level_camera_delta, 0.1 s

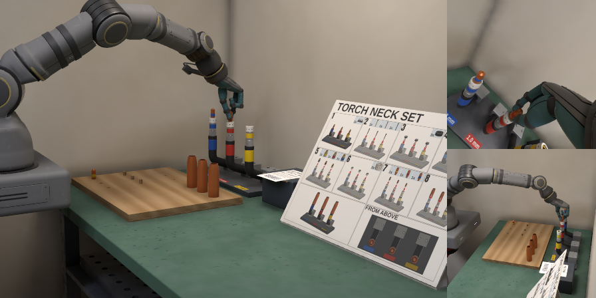R 22 201 1606, 2 100 6, 84 -5 54, 0, tips 6 31 105, 20 45 105, 6 38 58. Base. Camera 396, 0 18 98, 100 -1 0

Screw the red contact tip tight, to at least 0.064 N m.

R500500500t509509497i498492496m500500499
